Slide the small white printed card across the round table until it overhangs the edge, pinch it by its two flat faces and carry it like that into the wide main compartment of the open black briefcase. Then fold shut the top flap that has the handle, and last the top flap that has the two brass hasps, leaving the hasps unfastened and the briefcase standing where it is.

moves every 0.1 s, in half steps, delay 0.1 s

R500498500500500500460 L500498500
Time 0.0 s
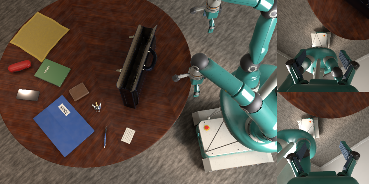C566 R565812489500600500485500599096e633777482 L540812400500600500485500599096e595787369

R489508488497504502460 L504498488
R474524470493508505460 L507498468
R457538452489514505500 L508496448
R445548439486518508460 L510496437
R437554431482520510460 L509498447
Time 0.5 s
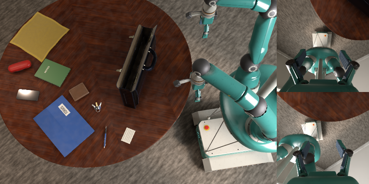C566 R558819481497600494493506600073e630777482 L541812392500600500485500599096e598784363

R436556430481520511460 L508498465
R436556433478520510460 L503498483
R436556433478520510463 L501498494
R436556433478520510500
R436554430478518510500
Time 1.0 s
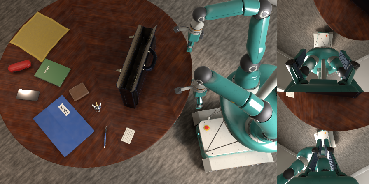C566 R540835463486597478511523597000e621777481 L542812385500600500485500599096e602782356

R436554430478518510500
R435554431478520510500
R436554433478520510500
R436556433478520510500
R436556433481520511500
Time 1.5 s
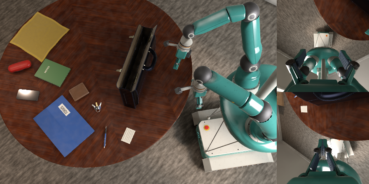C566 R522851444472589464525543587000e607779479 L542812385500600500485500599096e602782357

R436554433484520511500
R436554433484520511500
R436554433482520510500
R434554434485520510500
R434554434485522510500
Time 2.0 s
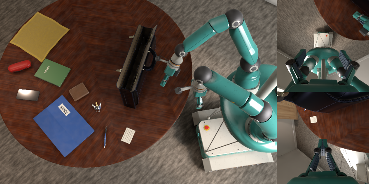C566 R504867426458580457536558573000e589784474 L542812385500600500485500599096e602782357

R436554433487522509500
R436554433488522511500
R436552433488524511500
R434552434489524508500
R433552432489524508500
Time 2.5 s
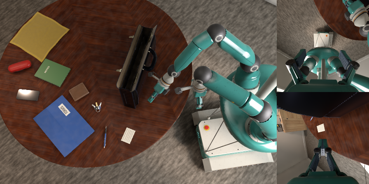C566 R486883408443571459544569557000e570795462 L542812385500600500485500599096e602782357

R434552429487524509500
R435552431487522509500
R435550431487522509500
R437552434487522509500
R440554435485520510500
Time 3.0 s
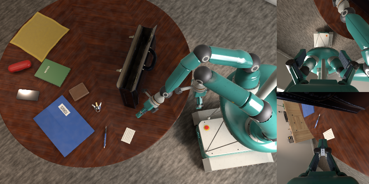C566 R468899390430562465550578538000e555814445 L542812385500600500485500599096e602782357

R442556438485518510500
R444558441487514509500
R449562448489512508500
R455566453490508510500
R464558462491504509500
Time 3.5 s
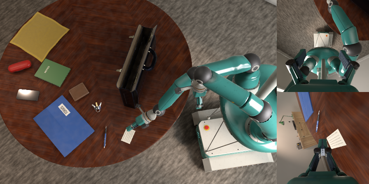C566 R453916375421553469548585522000e548842428 L542812385500600500485500599096e602782357

R474546474495500506500
R485526486496500505500
R494510495
hold
hold
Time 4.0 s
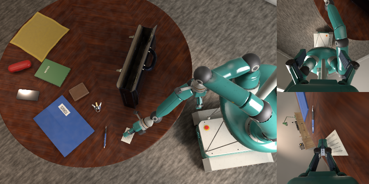C566 R448926370419549468545587518000e549863422 L542812385500600500485500599096e602782357

hold
hold
L503496500
R503494500 L503494500
R503492500
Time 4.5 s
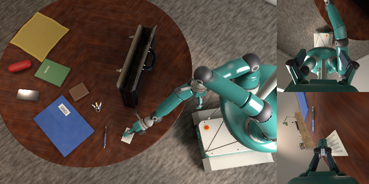C566 R448926370419549468545587518000e550863422 L542812385500600500485500599096e602782357

L503496500
hold
hold
R500498500
R500502500
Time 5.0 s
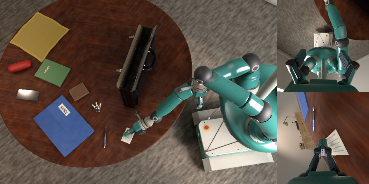C566 R448925370419548468545587518000e549862422 L542812385500600500485500599096e602782357

R501508502
R503510500
R502508499
R500506500
R501508502
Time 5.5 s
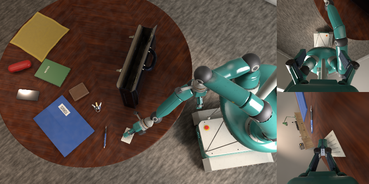C566 R448927370419548468545588518000e550865421 L542812385500600500485500599096e602782357

R503514500 L501498502
R501498502 L500498500
hold
hold
hold
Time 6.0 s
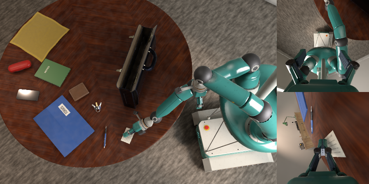C566 R447927370419548467545588518000e550865422 L542812385500600500485500599096e602782357

hold
R502498499
R502500499 L500498500
R503506500
R503508500
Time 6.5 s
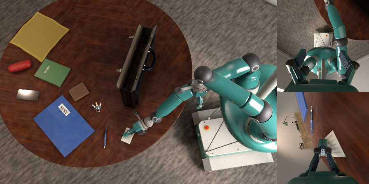C566 R448927370419548468545588518000e550865421 L542812385500600500485500599096e602782357

hold
R503508500
hold
hold
R510508503502500496500
